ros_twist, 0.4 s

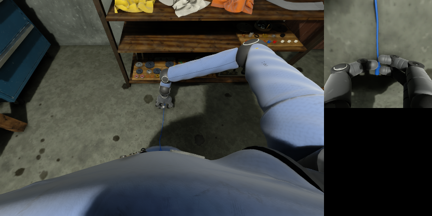R 621 -18 0, 1 1 -100, 17 99 1, 1, tips 0 -12 156, 15 9 158, -15 14 158. Base. Head 0 62. Camera 118 -2 938, 47 0 -88, 0 -100 0

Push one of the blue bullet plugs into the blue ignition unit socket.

twist: {linear: {x: 0.005, y: -0.004, z: 0.020}, angular: {x: 0.00, y: 0.00, z: 0.00}}
gripper: {position: 0.000}
thumb: {thumb_x: 0.000, thumb_y: 0.000, thumb_z: 0.000}
index: {index_x: 0.000, index_y: 0.000, index_z: 0.000}
middle: {middle_x: 0.000, middle_y: 0.000, middle_z: 0.000}
cmd_vel: {linear: {x: 0.000, y: 0.000}, angular: {z: 0.000}}
head: {pan: 0.00, tilt: 0.00}
